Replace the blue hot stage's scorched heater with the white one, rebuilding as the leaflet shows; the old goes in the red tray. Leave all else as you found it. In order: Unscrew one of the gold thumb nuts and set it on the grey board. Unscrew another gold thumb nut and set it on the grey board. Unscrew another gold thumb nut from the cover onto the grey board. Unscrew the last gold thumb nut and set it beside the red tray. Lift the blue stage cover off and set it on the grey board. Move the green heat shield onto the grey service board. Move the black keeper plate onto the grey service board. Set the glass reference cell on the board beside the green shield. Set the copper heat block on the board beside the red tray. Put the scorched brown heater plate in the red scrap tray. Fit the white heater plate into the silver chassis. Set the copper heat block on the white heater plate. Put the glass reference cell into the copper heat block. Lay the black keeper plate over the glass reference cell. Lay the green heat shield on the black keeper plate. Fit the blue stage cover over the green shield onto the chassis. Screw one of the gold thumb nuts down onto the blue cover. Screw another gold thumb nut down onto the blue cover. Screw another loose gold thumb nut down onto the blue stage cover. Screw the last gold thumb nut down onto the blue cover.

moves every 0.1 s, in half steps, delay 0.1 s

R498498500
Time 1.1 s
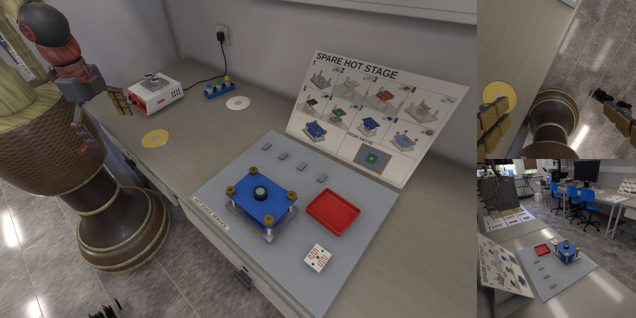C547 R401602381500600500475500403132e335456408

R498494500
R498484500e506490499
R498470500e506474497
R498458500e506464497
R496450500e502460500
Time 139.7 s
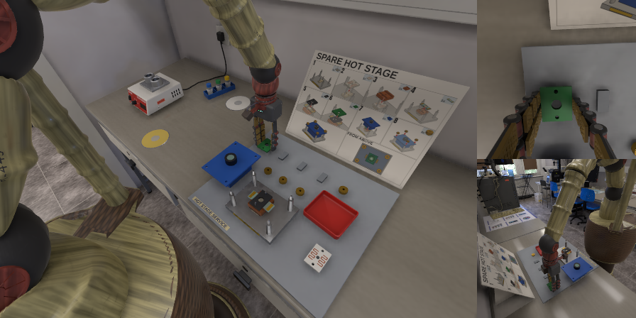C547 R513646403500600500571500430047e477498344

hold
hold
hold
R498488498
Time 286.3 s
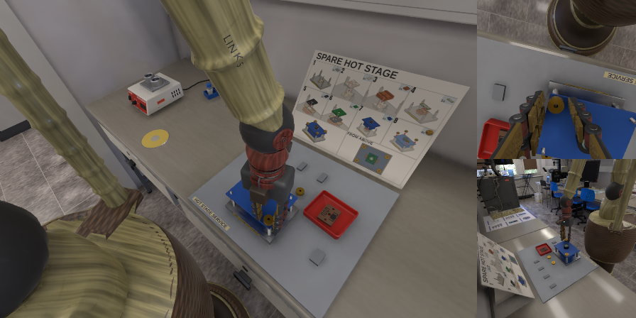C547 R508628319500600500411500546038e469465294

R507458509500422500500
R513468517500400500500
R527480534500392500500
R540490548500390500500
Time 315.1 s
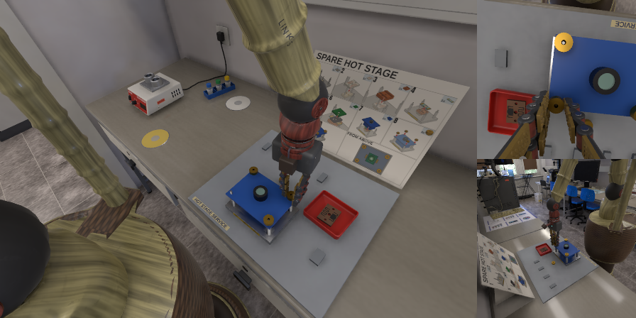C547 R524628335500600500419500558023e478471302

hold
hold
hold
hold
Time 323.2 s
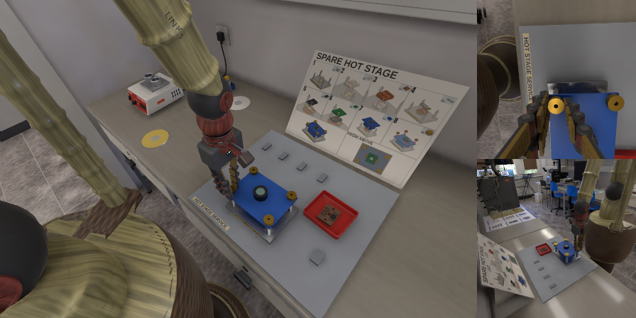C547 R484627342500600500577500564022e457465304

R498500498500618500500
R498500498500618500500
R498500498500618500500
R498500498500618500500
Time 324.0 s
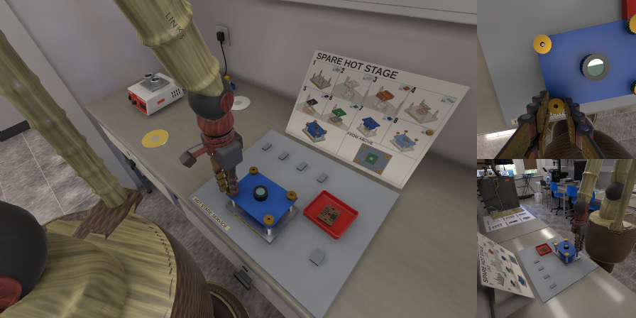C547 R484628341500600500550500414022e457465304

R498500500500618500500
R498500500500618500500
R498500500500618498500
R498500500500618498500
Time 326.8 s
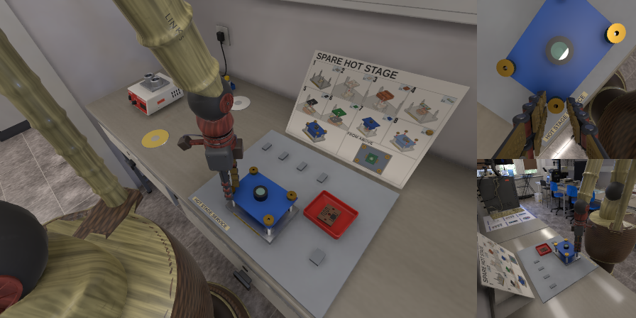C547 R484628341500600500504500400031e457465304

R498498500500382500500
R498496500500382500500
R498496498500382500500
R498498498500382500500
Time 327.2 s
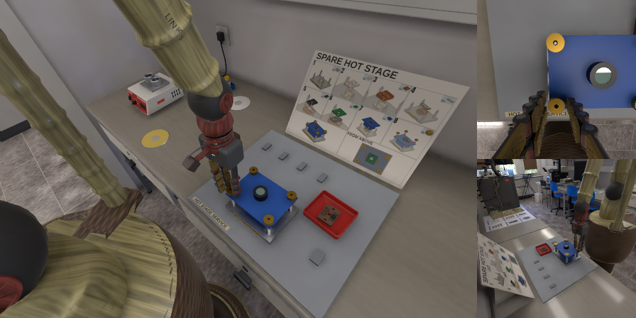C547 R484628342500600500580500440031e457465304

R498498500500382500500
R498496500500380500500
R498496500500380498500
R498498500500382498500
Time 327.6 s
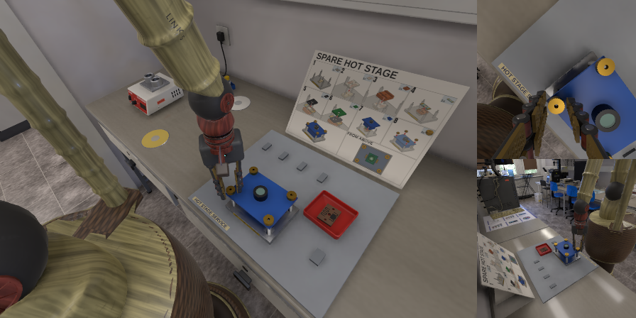C547 R484628342500600500597500525031e457465304

R498498500500382500500
R498496500500382500500
R498496498500382500500
R496496498500390500500
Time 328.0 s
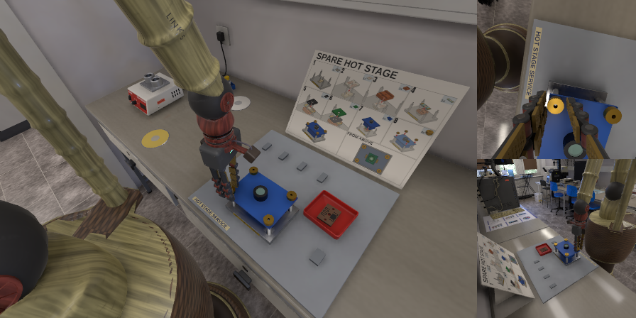C547 R484628342500600500541500591031e457465304

R496498498500432500500
R496498500500476500500
hold
hold
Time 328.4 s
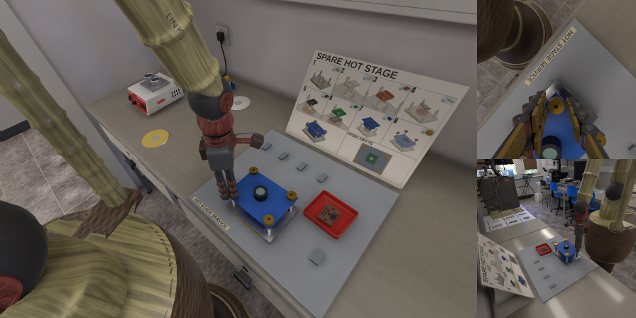C547 R484628342500600500501500600031e457465305

R498496498500502498489
R498496498500504498500
R498496498500508500500
R498498500500514500500
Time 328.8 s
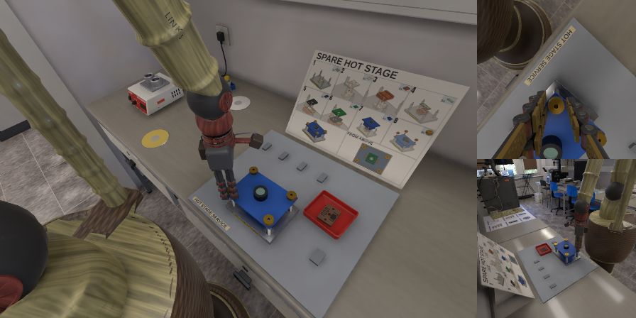C547 R484628342500600500503500600029e457465304

R498498500502522500500
R498498500502536500500
R498498500500570500500
R500498498500602500500
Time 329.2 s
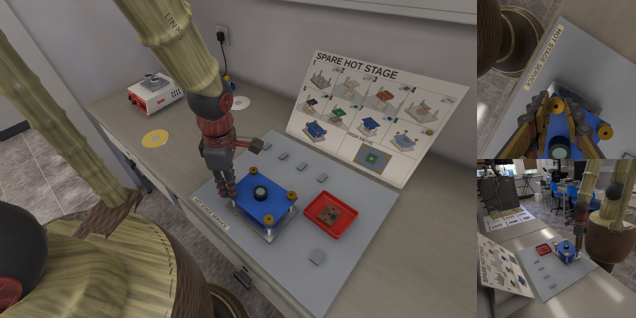C547 R484628342500600500526500596023e457465304

R500498498500616500500
R498498498500618500500
R498498498500618500500
R498498498500618500500
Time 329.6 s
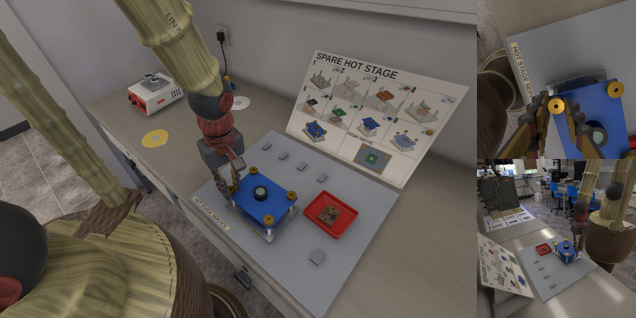C547 R484628342500600500590500543023e457465304

R498498498500618500500
R498498498500620500500
R498498498500620500500
R498498498500618500500
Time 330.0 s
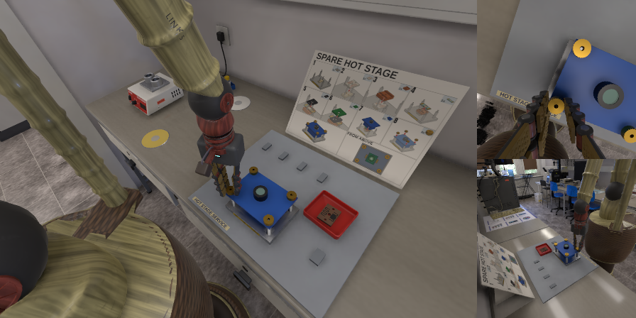C547 R484628342500600500590500457023e457465304

R498498498500618500500
R496498498500618500500
R496498498500618500500
R496498498500620500500
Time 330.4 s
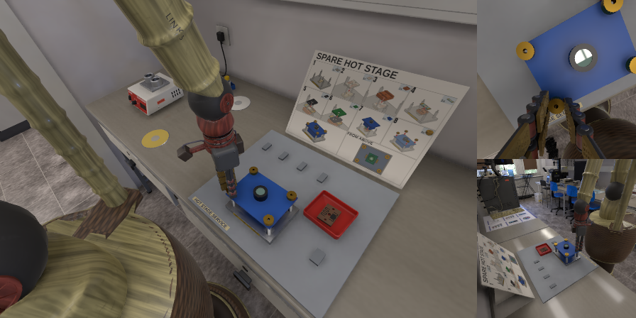C547 R484628342500600500523500403023e457465304

R496498498500620500500
R496498498500618500500
R496498500500618500500
R496498500500618500500
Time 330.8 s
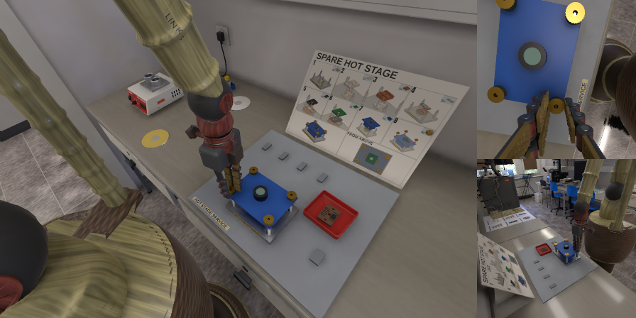C547 R484628341500600500439500421023e457465304

R496498500500618500500
R498498500500620500500
R498498500500620500500
R498498500500610500500
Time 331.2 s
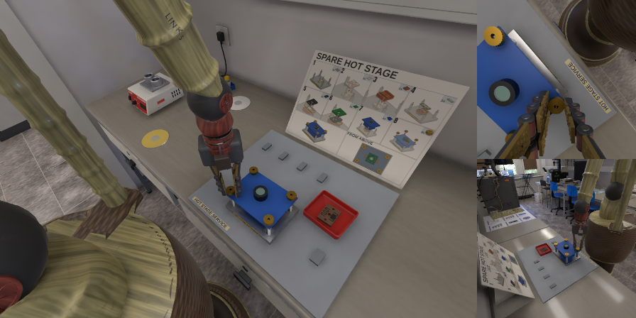C547 R484628342500600500400500498023e457465305

R498498500500568500500
R498498500500526500500
hold
hold
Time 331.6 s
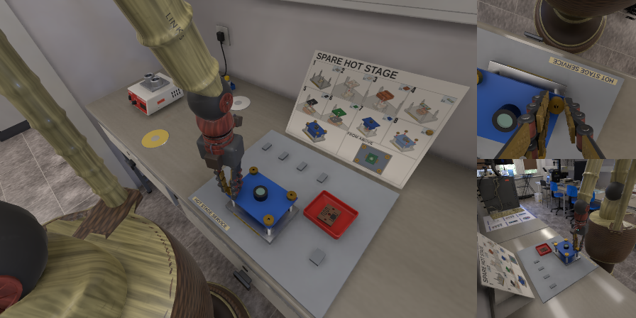C547 R484628342500600500408500540023e457465305

R498498500500496500508
R498498500500492500500
R498498500500476500500
R498498498502456500500
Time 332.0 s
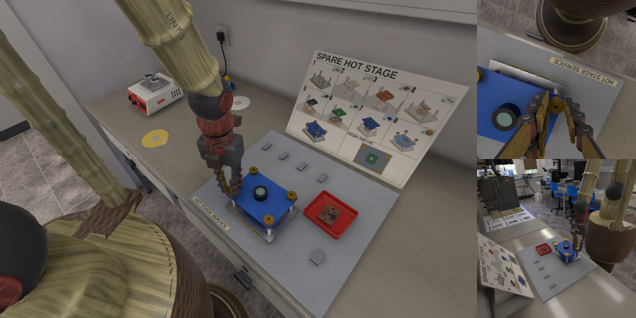C547 R484628342500600500406500535024e457465305

R496496498502424500500
R496496496500396500500
R498496498500384498500
R498498498500382500500
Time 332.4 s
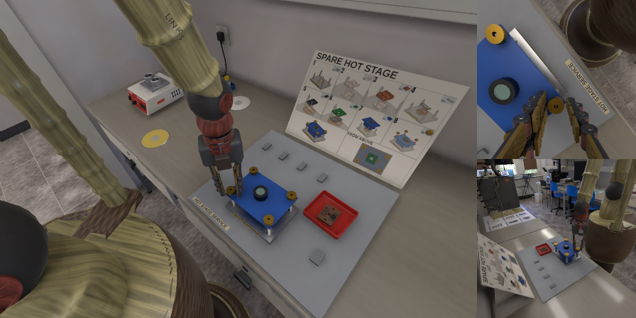C547 R484628341500600500404500473031e457465305

R498498498500380500500
R498498498500380500500
R498496498500382500500
R498496498500382500500
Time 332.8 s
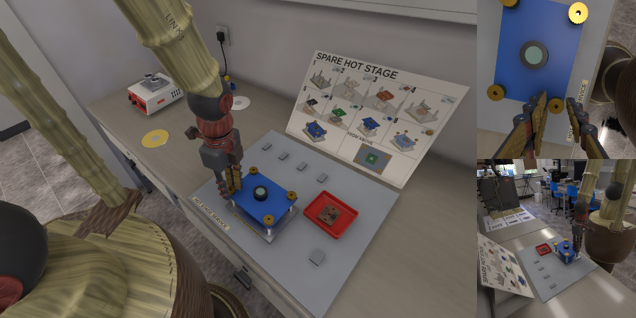C547 R484628341500600500461500408031e457465305

R498496498500382500500
R498498498500380500500
R500498500500380500500
R500496500500382500500
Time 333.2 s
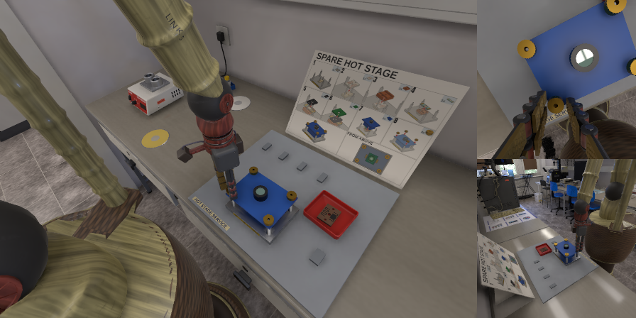C547 R484628341500600500547500412031e457465305

R498496500500382500500
R498498500500382498500
R498498500500380498500
R498496500500380500500
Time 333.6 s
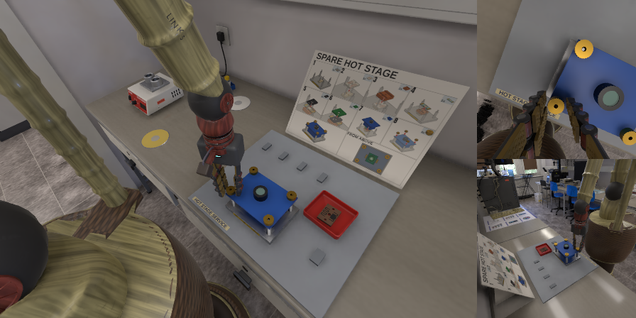C547 R484628342500600500598500481031e457465305

R498496498500382500500
R498498498500382500500
R496498500500382500500
R496496500500380500500
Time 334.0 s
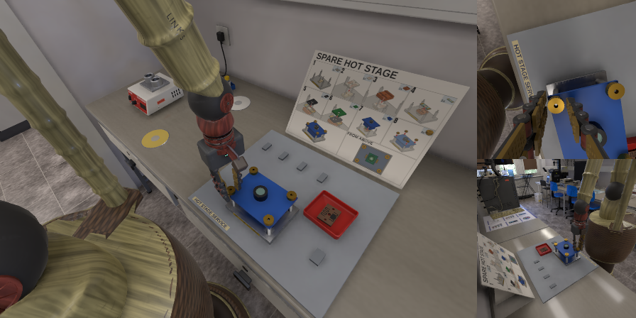C547 R484628342500600500576500565031e457465305

R496496500500380500500
R498496498500382500500
R498498498500382500500
R498498498500390500500
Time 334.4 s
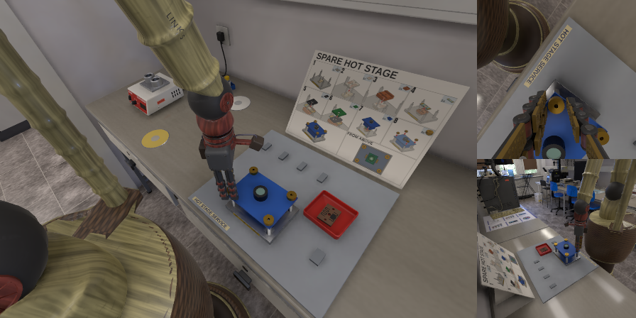C547 R484628342500600500497500600031e457465305

R496498500500430500500
R496496500
hold
hold
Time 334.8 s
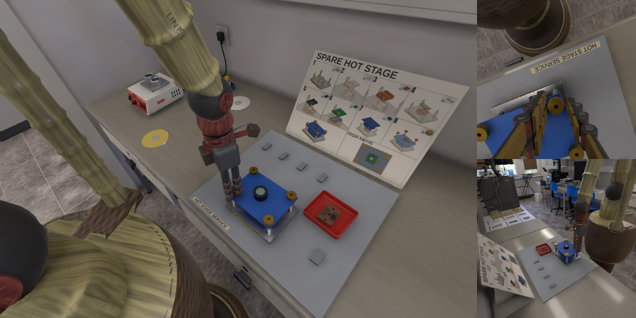C547 R484628342500600500456500590031e457465305

R498498498502502500489
R498498498502504500500
R498496498500508500500
R498496498500514498500
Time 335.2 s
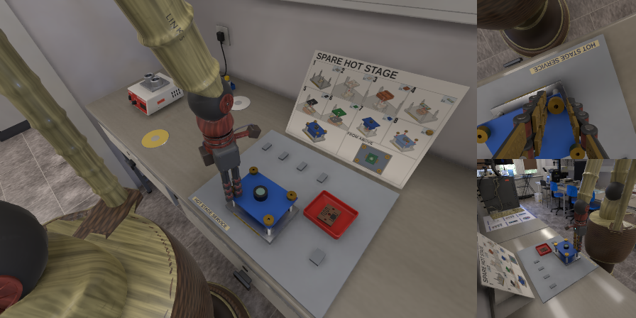C547 R484628342500600500458499591031e457465305

R498498500500522498500
R498498498500536500500
R498498498500570500500
R498498498500602500500
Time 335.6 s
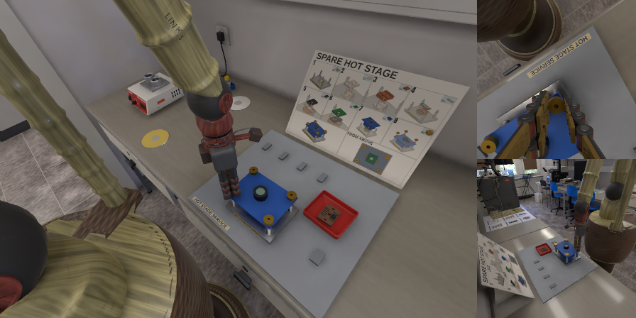C547 R484628342500600500481500598023e457464305

R498498498500616500500
R498498498500618500500
R498498498500618500500
R498498498500618500500
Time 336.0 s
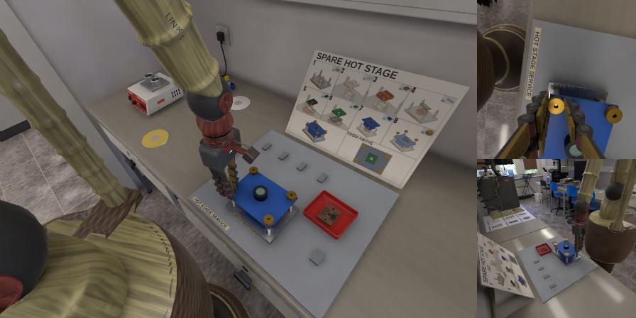C547 R484628342500600500562500579023e457464305

R498498498500618500500
R498498498500618500500
R498498498500620500500
R498498498500620500500
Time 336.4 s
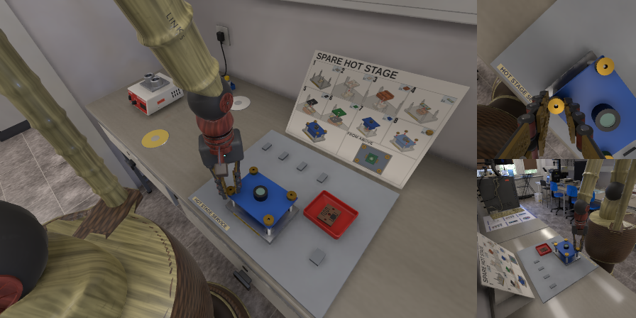C547 R484628342500600500600500502023e457465305

R498498498500618500500
R498498498500618500500
R496498498500620500500
R496498498500620500500
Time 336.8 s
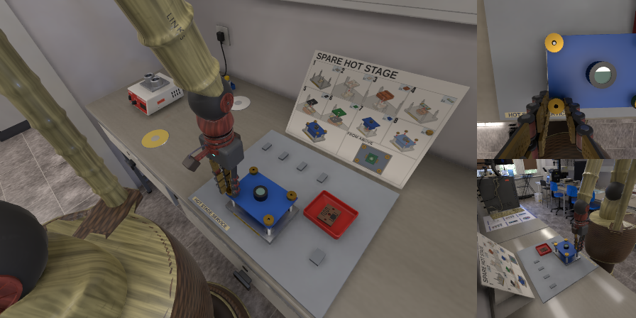C547 R484628342500600500564500423023e457465305

R496498498500618500500
R496498498500618500500
R496498498500618498500
R496498498500618498500
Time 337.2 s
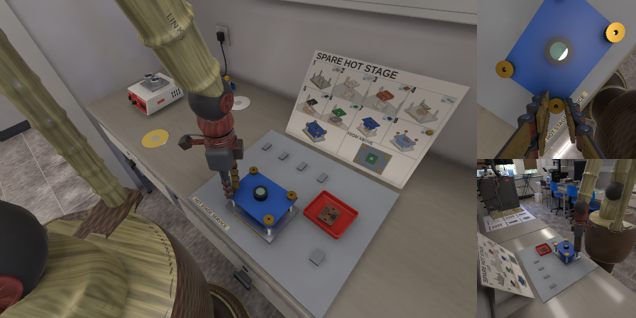C547 R484628341500600500480500402023e457465305

R496498498500618500500
R496498498502620500500
R498498500500620500500
R498498500500618500500
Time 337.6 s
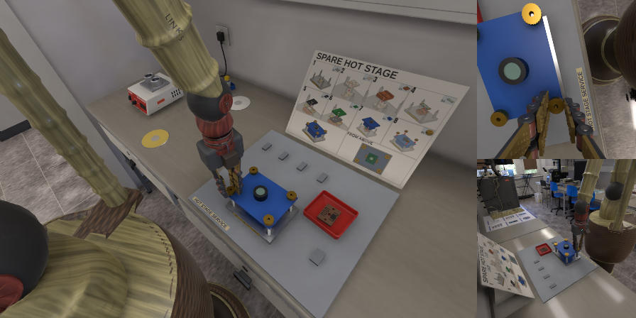C547 R484628341500600500411500454023e457465305

R498498500500618500500
R498498500500610500500
R498498500500570500500
hold
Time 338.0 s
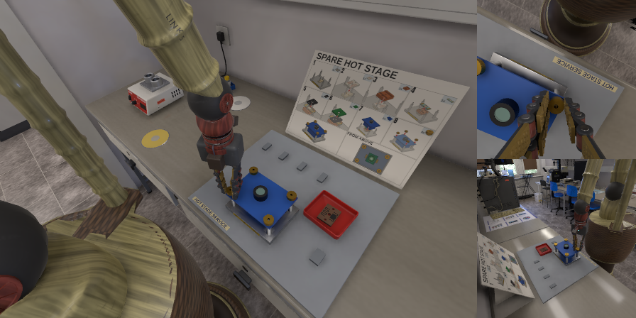C547 R484628342500600500406500533023e457465305

R498498498500504500500
hold
R498498498500500500508
R498498498500498500500
R498498500500492500500
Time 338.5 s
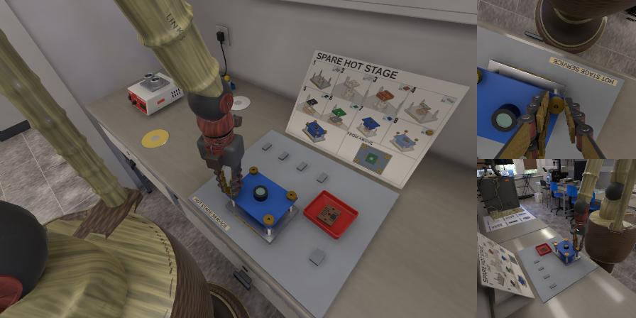C547 R484628342500600500407500538023e457465305

R498498500500476500500
R498498498500456500500
R496496498500428498500
R496496498502402500500
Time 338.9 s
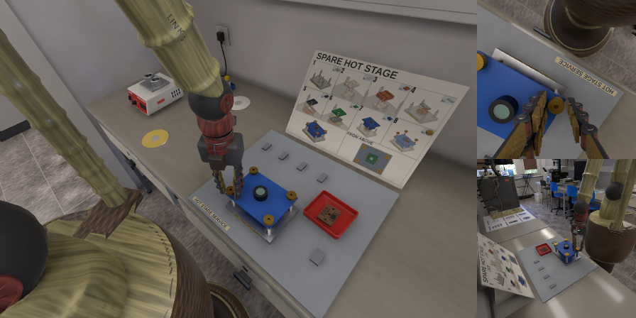C547 R484628342500600500401500514031e457465305

R498496498500390500500
R500496498500390500500
R498498500500390500500
R498498498500388500500
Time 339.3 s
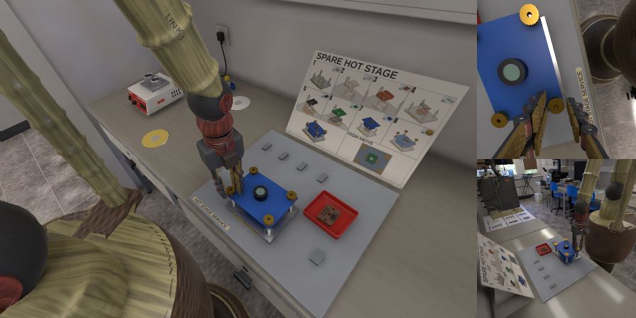C547 R484628342500600500422500438031e457465305

R498496498500388500500
R498496498500390500500
R498498498500390500500
R498498498500388500500
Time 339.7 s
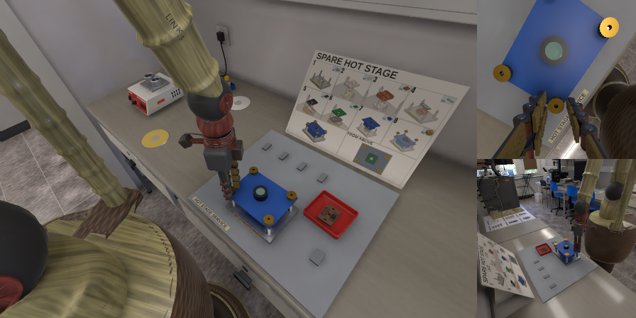C547 R484628341500600500494500400031e457465305

R498496500500388500500
R498496500500390500500
R498498500500390500500
R498498498500388500500
